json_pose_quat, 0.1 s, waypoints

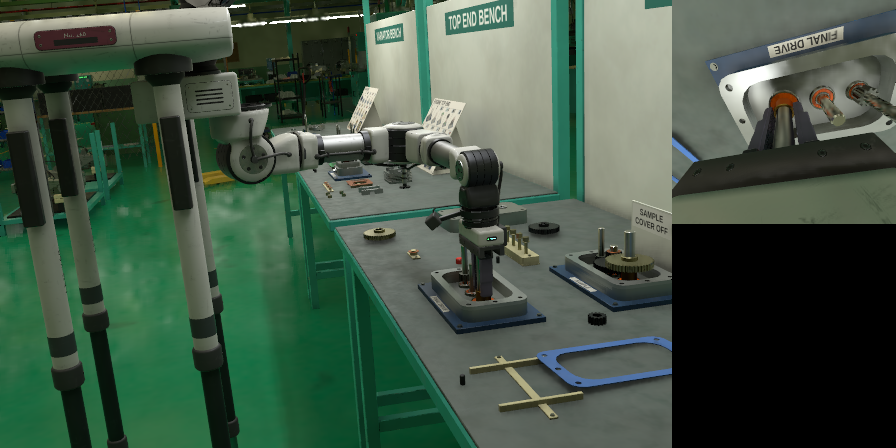R 641 -296 868, 0 0 -100, 0 100 0, 26. Base. Camera 219 -1480 1309, 13 96 -23, 98 -15 -9
{"arm": {"position": [0.641, -0.296, 0.868], "rotation": [0.001, 0.001, 1.000, -0.002], "gripper": 0.026}, "base": [0.000, 0.000, 0.000]}

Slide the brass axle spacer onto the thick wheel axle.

{"arm": {"position": [0.641, -0.296, 0.867], "rotation": [0.000, 0.001, 1.000, 0.000], "gripper": 0.034}}
